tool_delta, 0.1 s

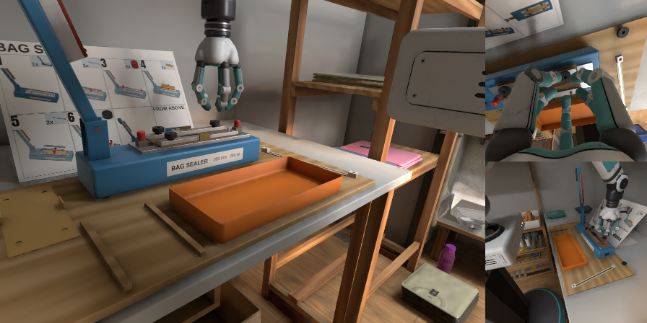R -58 112 724, 1 100 0, 89 -1 -46, 36, tips 0 -26 147, 24 -7 146, 15 21 147, -15 21 146, -24 -8 147. Base. Camera 264, 2 33 94, 100 -6 0

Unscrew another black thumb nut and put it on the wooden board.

R500500505t500500500i500500500m500499500r500500500l500500500 B500500500
